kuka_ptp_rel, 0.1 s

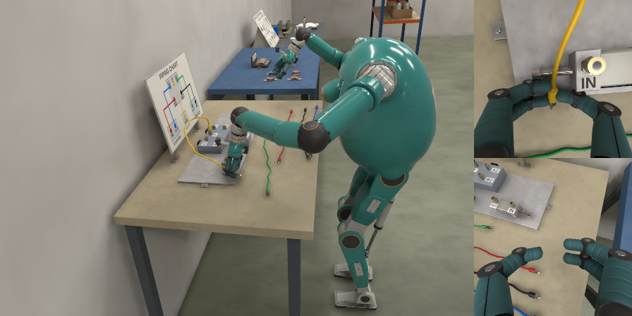R joints 19 63 19 128 72 -93 104, 428 -359 1022, 55 19 -81, 34 -94 1, 28, tips 0 -23 130, 12 22 131, -12 22 131. L joints 55 68 -46 99 71 -80 122, 509 327 868, 20 -2 -98, -15 -99 -1, 6, tips 0 12 128, 12 -9 131, -12 -12 130. Torso joints 474. Base. Camera 179 1526 1604, 22 -85 -48, -97 -21 -8

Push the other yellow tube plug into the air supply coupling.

R: GRIP(28.2)
L: PTP_REL {A1 -0.14, A2 0.70, A3 0.42, A4 1.20, A5 0.16, A6 -0.25, A7 0.81}
L: GRIP(0.0)
